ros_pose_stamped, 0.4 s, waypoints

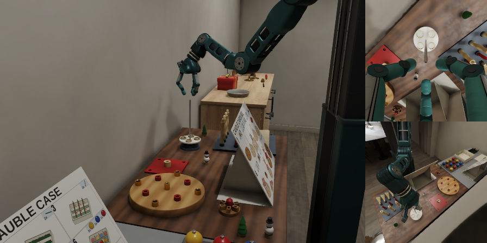R 479 -332 285, 0 -1 -100, -98 -18 0, 38, tips 0 -28 153, 24 14 152, -24 14 152. Base. Camera 341 1203 612, 11 -95 -29, -99 -11 -1
pose: {position: {x: 0.4794, y: -0.3316, z: 0.2851}, orientation: {x: 0.768, y: -0.641, z: 0.003, w: 0.001}}
gripper: {position: 0.0380}
thumb: {thumb_x: 0.0000, thumb_y: -0.0275, thumb_z: 0.1526}
index: {index_x: 0.0236, index_y: 0.0136, index_z: 0.1520}
middle: {middle_x: -0.0236, middle_y: 0.0136, middle_z: 0.1520}
base: {forward: 0.0000, left: 0.0000, turn_left: 0.000}

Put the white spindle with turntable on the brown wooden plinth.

pose: {position: {x: 0.4788, y: -0.3324, z: 0.2689}, orientation: {x: 0.768, y: -0.640, z: 0.001, w: 0.001}}
gripper: {position: 0.0381}
thumb: {thumb_x: 0.0000, thumb_y: -0.0277, thumb_z: 0.1518}
index: {index_x: 0.0238, index_y: 0.0139, index_z: 0.1521}
middle: {middle_x: -0.0237, middle_y: 0.0139, middle_z: 0.1521}
